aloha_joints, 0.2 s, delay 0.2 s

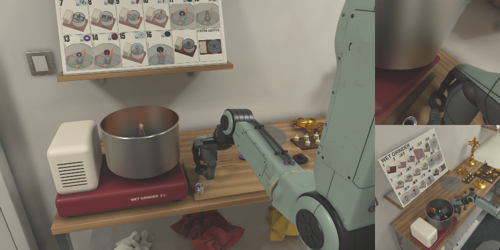R joints 44 -5 104 8 -61 -4, 454 -289 38, 9 6 -99, 76 -64 3, 24, tips 22 26 129, 22 86 130, 8 53 79, -13 49 71. Torso joints 789. Base. Camera 115 381 562, 45 -78 -43, -87 -49 -3
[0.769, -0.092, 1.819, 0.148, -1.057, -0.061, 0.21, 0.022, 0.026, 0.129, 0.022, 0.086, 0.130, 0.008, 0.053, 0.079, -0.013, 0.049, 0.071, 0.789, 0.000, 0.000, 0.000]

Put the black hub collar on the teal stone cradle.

[0.779, -0.048, 2.040, 0.130, -1.306, 0.044, 0.08, 0.023, 0.032, 0.127, 0.023, 0.080, 0.129, 0.008, 0.054, 0.076, -0.013, 0.050, 0.069, 0.789, 0.000, 0.000, 0.000]
